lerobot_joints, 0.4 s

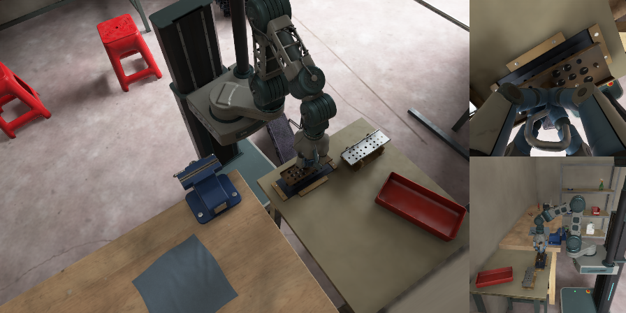R joints -35 45 -8 132 0 56 160, 446 53 973, 0 0 -100, -98 -18 0, 2, tips 0 -10 157, 11 0 158, 0 11 158, -10 0 158. Torso joints 589. Base. Camera 777 -376 1874, -47 24 -85, 58 81 -10
{"j1.pos": -35.1, "j2.pos": 45.1, "j3.pos": -8.4, "j4.pos": 132.5, "j5.pos": -0.3, "j6.pos": 56.0, "j7.pos": 160.1, "grip.pos": 1, "thumb_x.pos": 0.0, "thumb_y.pos": -10.4, "thumb_z.pos": 157.4, "index_x.pos": 11.2, "index_y.pos": 0.0, "index_z.pos": 157.5, "middle_x.pos": 0.0, "middle_y.pos": 10.6, "middle_z.pos": 158.0, "ring_x.pos": -9.6, "ring_y.pos": 0.0, "ring_z.pos": 158.0, "t1.pos": 589.1, "forward.pos": 0.0, "left.pos": 0.0, "turn_left.pos": 0.0}

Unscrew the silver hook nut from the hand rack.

{"j1.pos": -29.9, "j2.pos": 37.2, "j3.pos": -10.4, "j4.pos": 134.4, "j5.pos": 0.0, "j6.pos": 56.1, "j7.pos": 123.0, "grip.pos": 0, "thumb_x.pos": 0.0, "thumb_y.pos": 18.0, "thumb_z.pos": 135.9, "index_x.pos": -29.2, "index_y.pos": 0.0, "index_z.pos": 122.6, "middle_x.pos": 0.0, "middle_y.pos": -31.3, "middle_z.pos": 122.4, "ring_x.pos": 31.9, "ring_y.pos": 0.0, "ring_z.pos": 121.3, "t1.pos": 589.1, "forward.pos": 0.0, "left.pos": 0.0, "turn_left.pos": 0.0}
